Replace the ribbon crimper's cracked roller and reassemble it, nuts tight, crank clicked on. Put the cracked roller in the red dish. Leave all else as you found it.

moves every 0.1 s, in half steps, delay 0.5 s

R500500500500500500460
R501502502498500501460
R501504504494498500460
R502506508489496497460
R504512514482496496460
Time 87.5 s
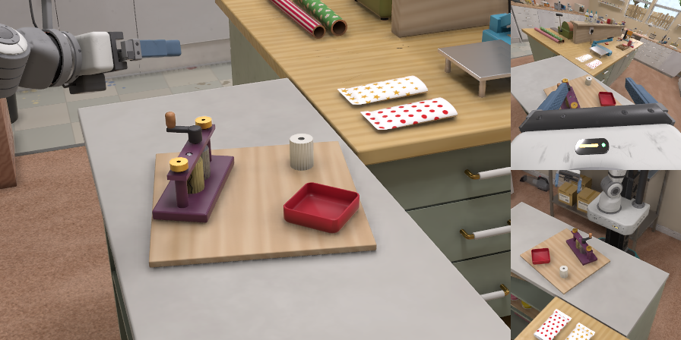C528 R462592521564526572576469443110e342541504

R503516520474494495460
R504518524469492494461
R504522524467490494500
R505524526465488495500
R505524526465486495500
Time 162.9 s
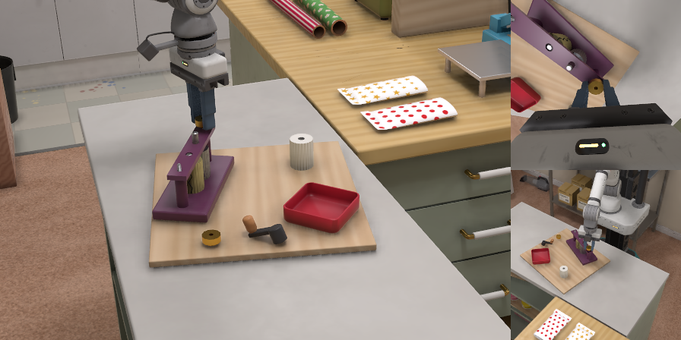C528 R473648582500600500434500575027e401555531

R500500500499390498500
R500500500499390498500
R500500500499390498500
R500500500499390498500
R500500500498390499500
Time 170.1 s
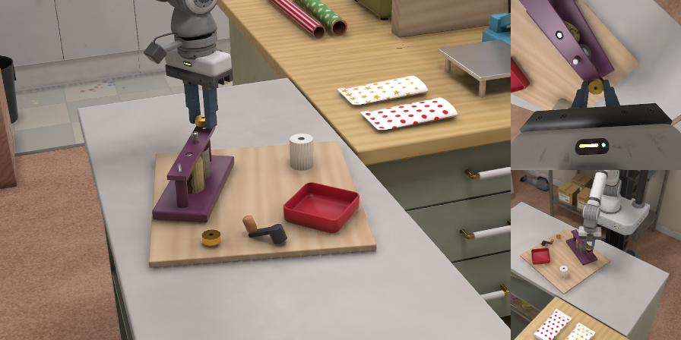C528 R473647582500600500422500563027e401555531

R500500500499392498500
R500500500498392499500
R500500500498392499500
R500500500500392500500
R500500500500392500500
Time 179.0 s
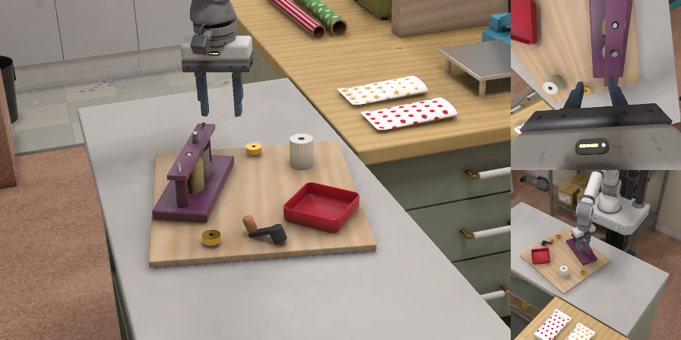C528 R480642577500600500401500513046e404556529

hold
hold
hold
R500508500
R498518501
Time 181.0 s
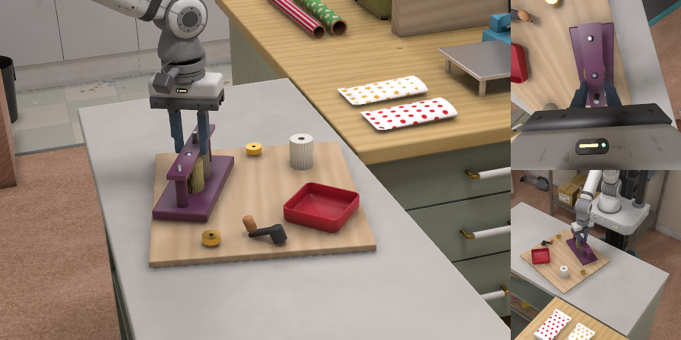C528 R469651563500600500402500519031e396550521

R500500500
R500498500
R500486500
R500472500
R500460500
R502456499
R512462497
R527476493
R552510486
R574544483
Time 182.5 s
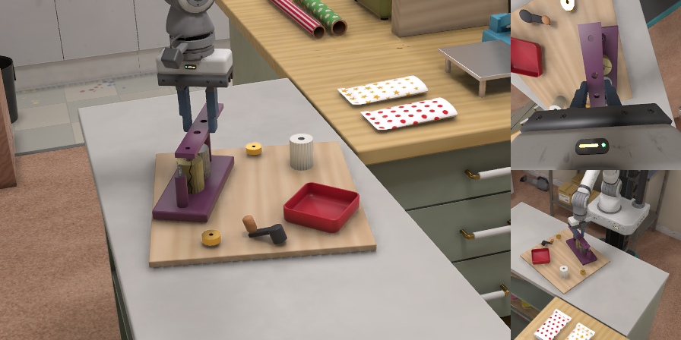C528 R475642561500600500402500519031e398550520

R504542499
R499524498
R498514501
hold
R500500500
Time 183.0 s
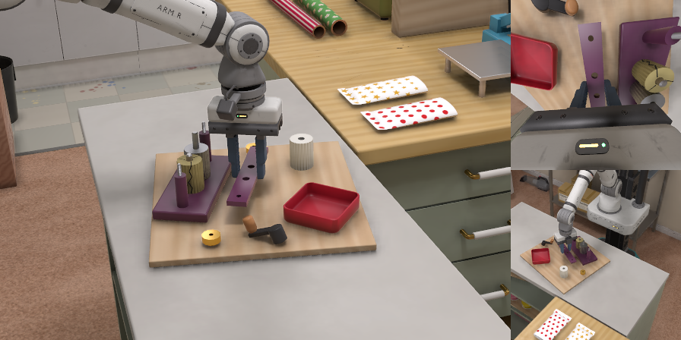C528 R492662557499600500402500518031e415561524

hold
hold
R500500500500500500513
hold
hold
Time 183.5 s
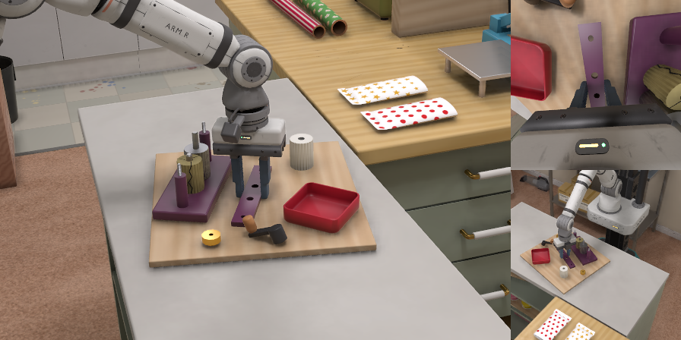C528 R493669557500600500402500518031e418564525

hold
hold
hold
R500484500
R498464501502500499511
R489440499504504499500
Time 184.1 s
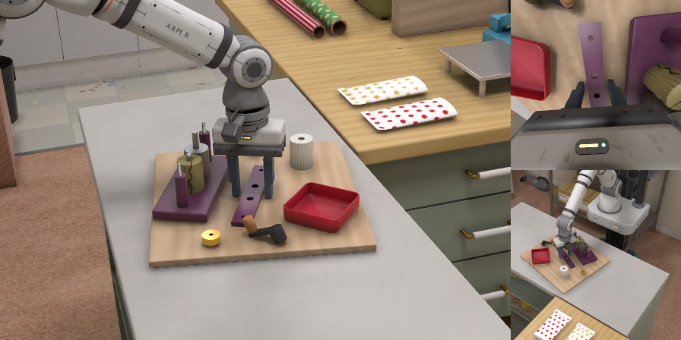C528 R493669557500600500402500518044e418564525

R477422500507510496500
R459418502514518492500
R443426503522524490500
R435440503524524490500
R435454503527524491500
R437474504527524493500
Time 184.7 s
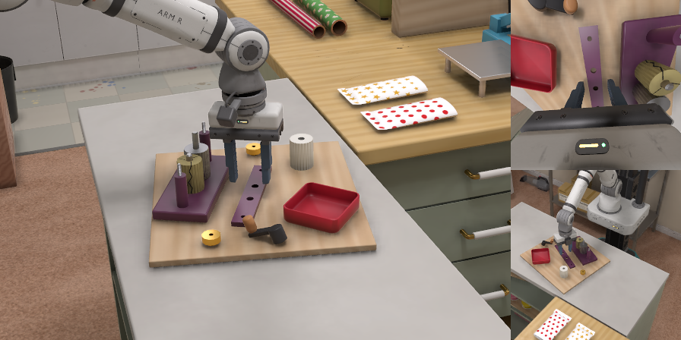C528 R492660557501600502402500520048e415561524

R443490503525524493500
R461508502517518495500
R480518501508510500500
R494516500
R498506501502500499500
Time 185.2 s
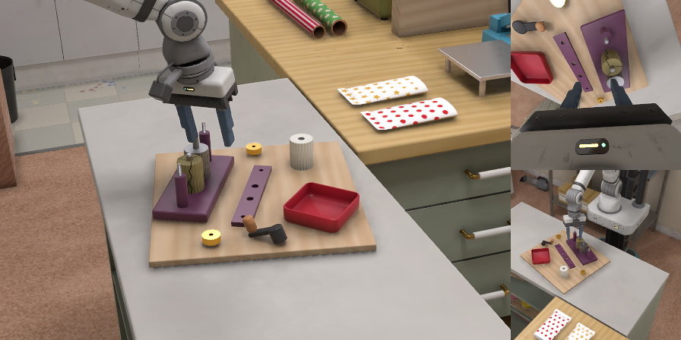C528 R476643558513597521409503542055e392547514

hold
hold
R500512500
R500524500
R500538500
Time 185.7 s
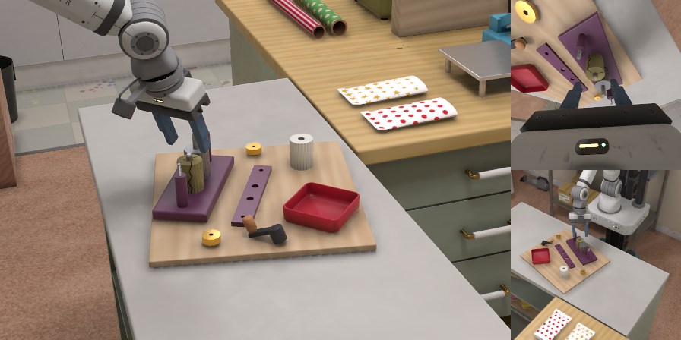C528 R469645558518594530415500552055e383543510

R501546502
R501542502
R500530500
R499516498
hold
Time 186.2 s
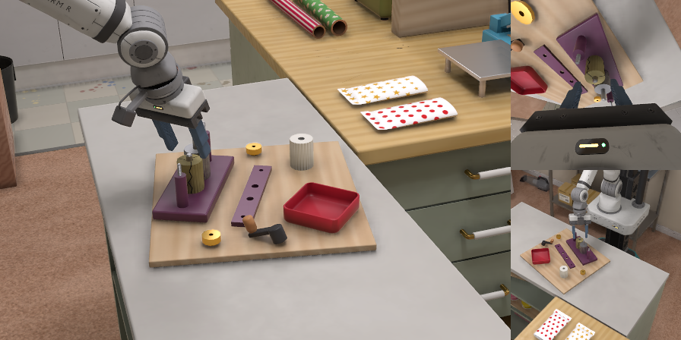C528 R468649558519593530415500552055e384543510

hold
R500498500500500500480
hold
hold
hold
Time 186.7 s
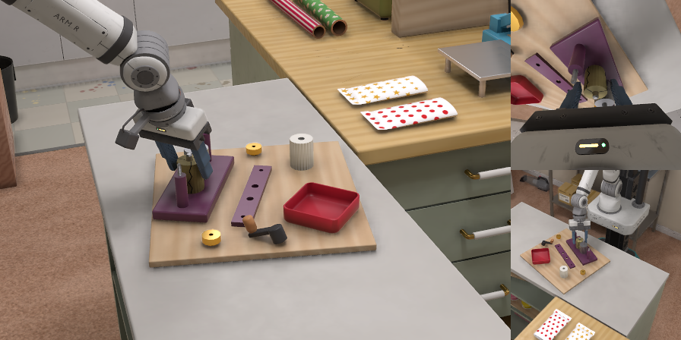C528 R468657559519593530415500552055e389545512

hold
hold
hold
R500500500500500500492
hold
hold
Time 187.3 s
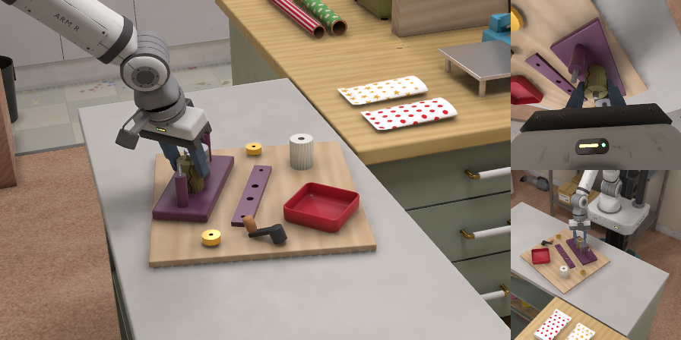C528 R468657559519593530414500552040e389545512

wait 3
R500484500
R500468500
R500450500
R500438500
R498432501
R500438500
R511460495501508502500
R529480490499516502500
R556492483499524502500
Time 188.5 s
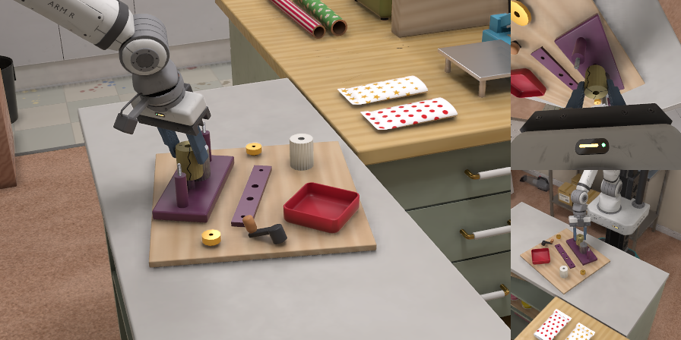C528 R469651559519593530415500552040e385544511

R574498476499532502500
R586500471499536502500
R589500470498536501500
R591500470498536499500
R591502468498536499500
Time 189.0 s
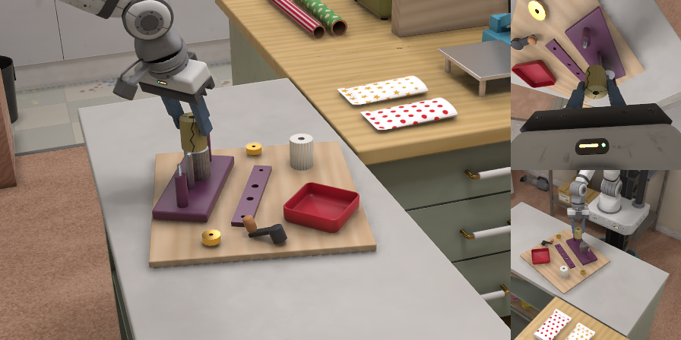C528 R473638557520594528419500559040e381543509

R589514468499536496500
R587528471501534496500
R580546475501532496500
R572560477501530496500
R555552481501526498500
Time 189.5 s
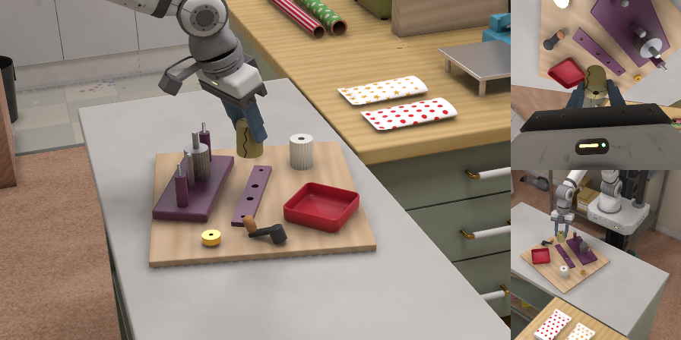C528 R497638549526595519443500582040e396548512

R536536488501520498500
R515518494501510498500
hold
hold
R500498500
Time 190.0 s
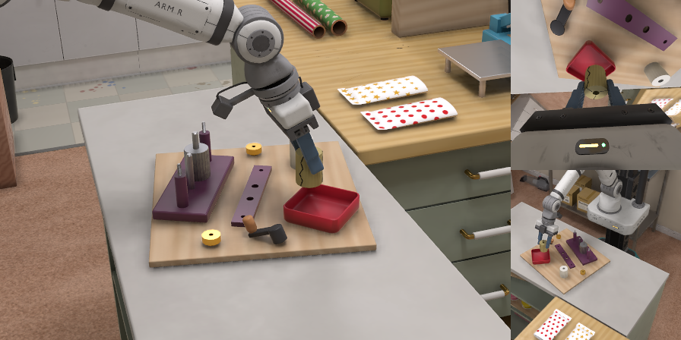C528 R518649541533594510470501596040e413557514

R501500502
R500512500
R500524500
R500530500
R500530500
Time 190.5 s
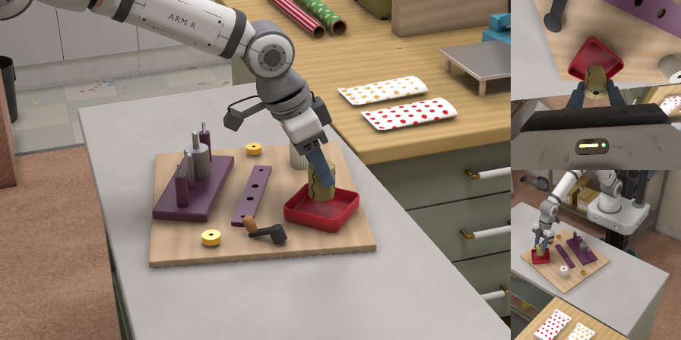C528 R522653540534594508477500597040e418561515

R500522500
R498514501
hold
hold
hold
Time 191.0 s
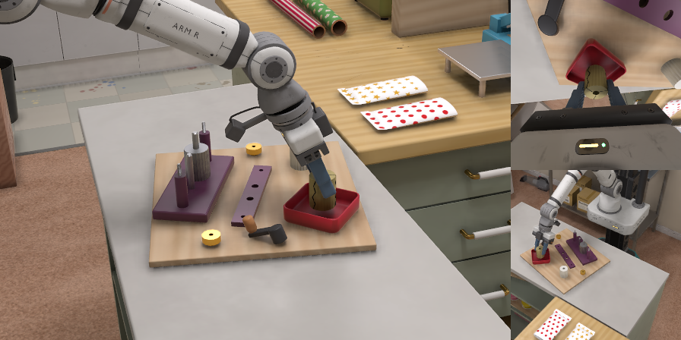C528 R522657540534594508477500597040e419562515

R500498500500500500512
hold
R500500500
hold
hold
hold
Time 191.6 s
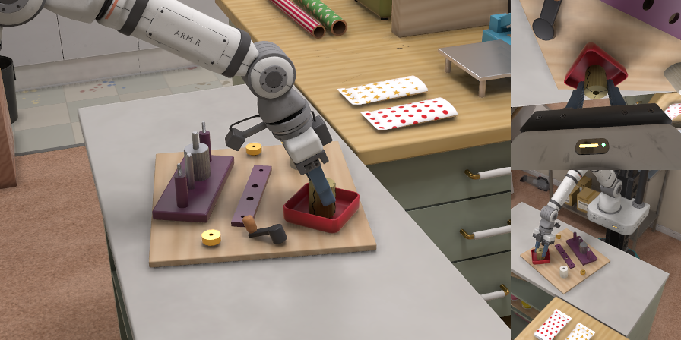C528 R522661540534594508477500597040e420563515

R500486500
R500472500
R498456501
R497450505500500500503
R495462522500498500500
R493480545500494500500
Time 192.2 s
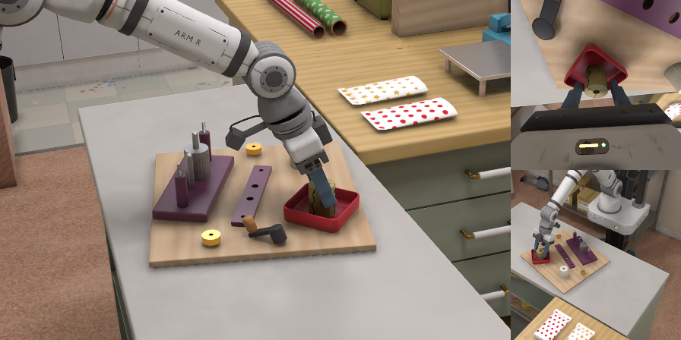C528 R522661540534594508477500597052e420563515

R491494569500488500500
R487498586500486500500
R486500595500484500500
R486500597500482500500
R486500595502482499500
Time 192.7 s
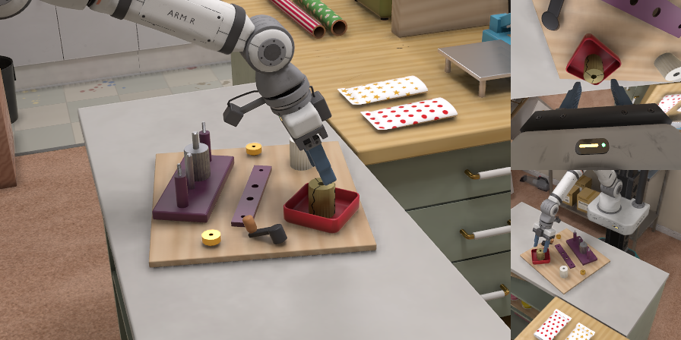C528 R521651542534594508476500597055e417560515

R485500593501484498500
R487500578499488498500
R491500560500492500500
R495508535
R499514513502498499500
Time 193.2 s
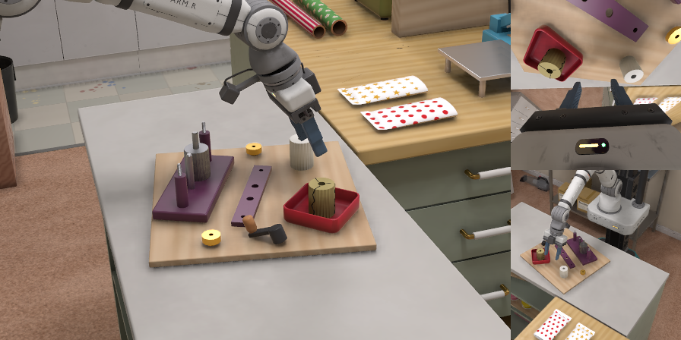C528 R518650565533594512463500593055e417563524

R501510502
hold
hold
hold
R499518498
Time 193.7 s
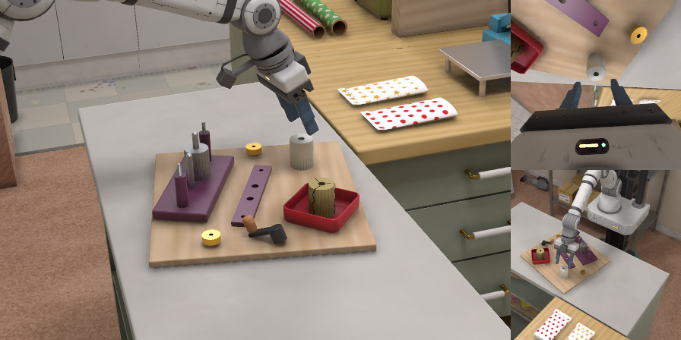C528 R516651584532593516454501589055e418567532

R498538499
R498546499
R498540499
R498524499
hold
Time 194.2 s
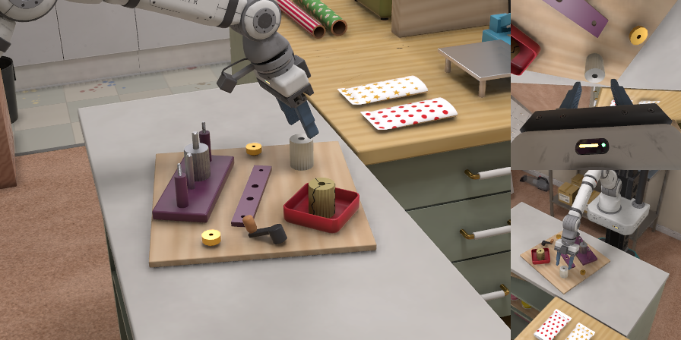C528 R516653584532593517454500589055e419567532

hold
R499498498500500500479
hold
R500500500
hold
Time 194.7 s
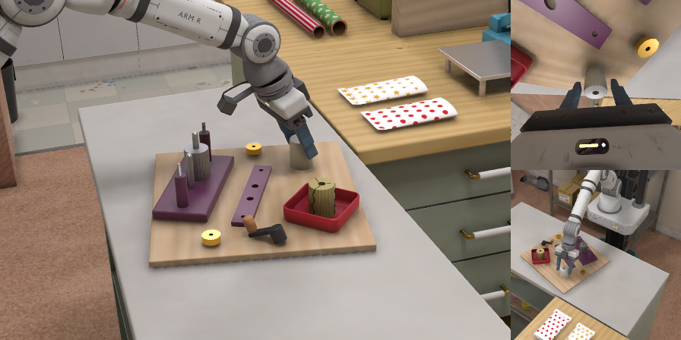C528 R515662584532593517454500589055e421569533

hold
hold
R500500500500500500492
hold
hold
R496486499500498500500
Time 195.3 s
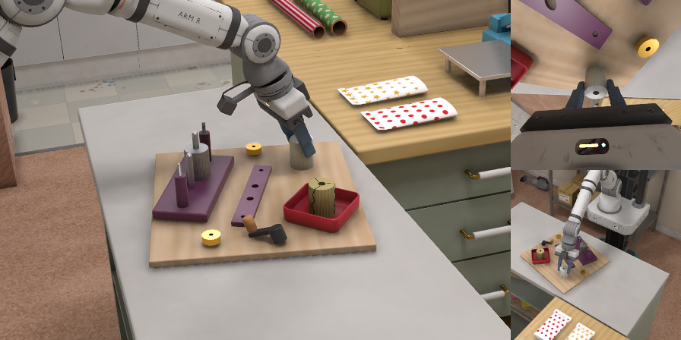C528 R515662584532593516454500589040e421569533

R490468494500496500500
R471446483500490500500
R451430472498482501500
R437426465499480502500
R432432462499478502500
R430438461499476502500
R425442460499476502500
R418456457501474502500
